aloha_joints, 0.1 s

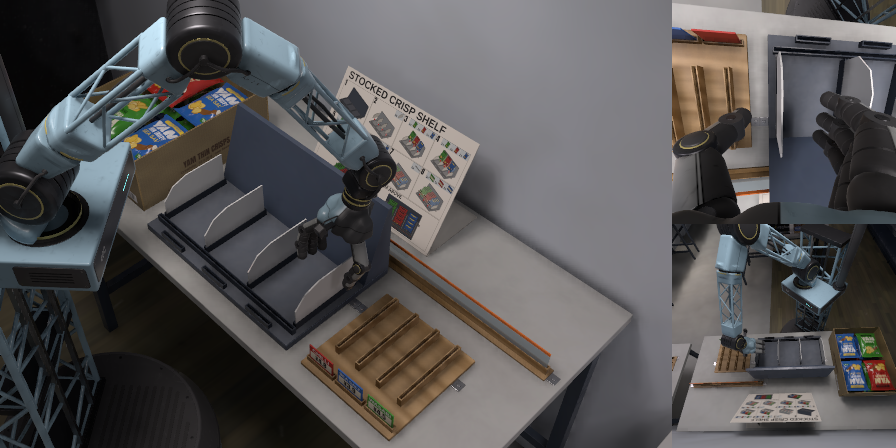R joints 6 42 18 108 -20 50 -111, 613 61 118, -27 -10 -96, -70 70 12, 90, tips 0 -57 176, 30 56 179, 0 56 178, -30 56 178. Torso joints 592. Base. Camera 670 -1133 1472, -3 70 -72, 100 4 0
[0.107, 0.726, 0.320, 1.887, -0.347, 0.879, -1.940, 0.59, 0.000, -0.057, 0.176, 0.030, 0.056, 0.179, 0.000, 0.056, 0.178, -0.030, 0.056, 0.178, 0.592, 0.000, 0.000, 0.000]

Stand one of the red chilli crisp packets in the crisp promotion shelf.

[0.099, 0.731, 0.310, 1.887, -0.343, 0.872, -1.943, 0.73, 0.000, -0.069, 0.176, 0.030, 0.068, 0.179, 0.000, 0.067, 0.178, -0.030, 0.067, 0.178, 0.605, 0.000, 0.000, 0.000]
